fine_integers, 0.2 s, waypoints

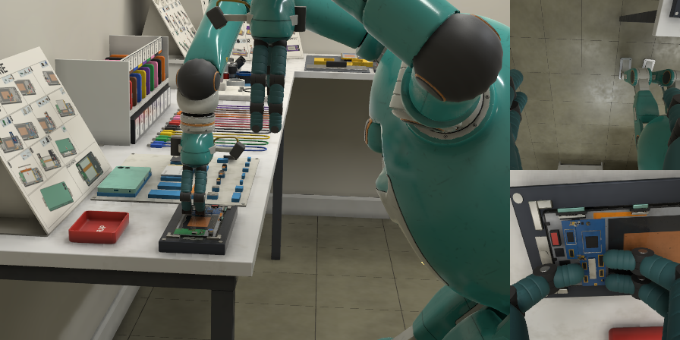R 468 51 785, 1 0 -100, -1 100 0, 16, tips 0 -18 129, 12 15 131, -12 16 131. L 321 382 1038, 0 0 -100, 0 -100 0, 126, tips 0 75 145, 12 -74 147, -12 -74 147. Base. Camera 250 1468 1251, 8 -96 -26, -100 -9 2
46802,5128,78463,-201,31325,-76,1612,0,-1780,12922,1152,1486,13098,-1151,1597,13052,32073,38239,103825,31401,-5,16,12610,0,7514,14545,1152,-7403,14656,-1152,-7403,14656,0,0,0

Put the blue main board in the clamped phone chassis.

46803,5124,78675,-191,31423,-6,1477,0,-1640,12943,1151,1603,13120,-1151,1629,13053,32112,38184,103808,31400,-5,15,12610,0,7514,14545,1151,-7403,14656,-1152,-7403,14656,-88,7,-2
